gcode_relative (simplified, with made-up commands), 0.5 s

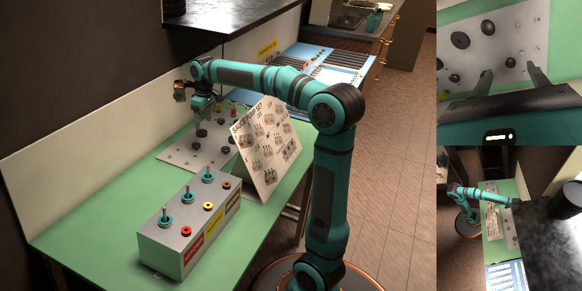R 650 -185 952, 0 1 -100, -1 100 1, 72. Base. Camera -27 892 1666, 41 -73 -54, -86 -51 3

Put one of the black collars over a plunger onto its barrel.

G91 G1 X56.0 Y-78.7 Z-50.6
